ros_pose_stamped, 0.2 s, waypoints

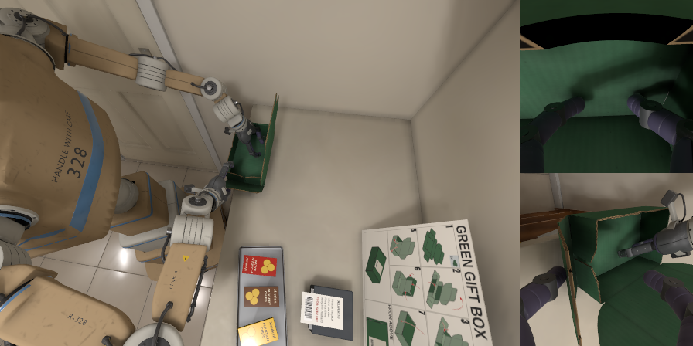R 404 -93 979, 36 60 -72, 38 61 70, 73, tips 0 -46 146, 0 44 147. L 545 59 859, 39 -19 -90, 45 89 0, 40, tips 0 28 146, 0 -28 146. Base. Camera 442 -410 1670, 8 40 -91, 96 -28 -4
right_pose: {position: {x: 0.4035, y: -0.0931, z: 0.9787}, orientation: {x: 0.252, y: 0.891, z: 0.363, w: 0.101}}
right_gripper: {position: 0.0731}
right_thumb: {thumb_x: 0.0000, thumb_y: -0.0459, thumb_z: 0.1463}
right_index: {index_x: 0.0000, index_y: 0.0438, index_z: 0.1465}
left_pose: {position: {x: 0.5455, y: 0.0585, z: 0.8590}, orientation: {x: 0.227, y: 0.948, z: -0.049, w: 0.216}}
left_gripper: {position: 0.0400}
left_thumb: {thumb_x: 0.0000, thumb_y: 0.0283, thumb_z: 0.1460}
left_index: {index_x: 0.0000, index_y: -0.0283, index_z: 0.1464}
base: {forward: 0.0000, left: 0.0000, turn_left: 0.000}

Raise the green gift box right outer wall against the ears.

right_pose: {position: {x: 0.4270, y: -0.0588, z: 0.9979}, orientation: {x: 0.235, y: 0.905, z: 0.343, w: 0.088}}
right_gripper: {position: 0.0719}
right_thumb: {thumb_x: 0.0000, thumb_y: -0.0449, thumb_z: 0.1453}
right_index: {index_x: 0.0000, index_y: 0.0441, index_z: 0.1465}
left_pose: {position: {x: 0.5421, y: 0.0571, z: 0.8487}, orientation: {x: 0.229, y: 0.949, z: -0.043, w: 0.212}}
left_gripper: {position: 0.0617}
left_thumb: {thumb_x: 0.0000, thumb_y: 0.0276, thumb_z: 0.1452}
left_index: {index_x: 0.0000, index_y: -0.0498, index_z: 0.1499}
base: {forward: 0.0000, left: 0.0001, turn_left: 0.000}
